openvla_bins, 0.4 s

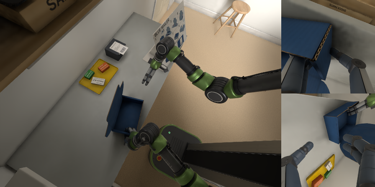R 36 -79 794, -46 82 33, -18 28 -94, 67, tips 0 -43 146, 12 41 146, -12 41 147. L -83 240 753, -44 0 90, -33 93 -16, 4, tips 0 10 144, 12 -11 145, -12 -11 148. Base. Camera 1617, 9 -38 -92

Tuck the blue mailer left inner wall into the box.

128 128 128 128 128 128 136 128 128 128 128 128 128 128 128 128 128 128 128 128 128 128 0 128 128 128 128 128 128 128 128 128 128 128 128
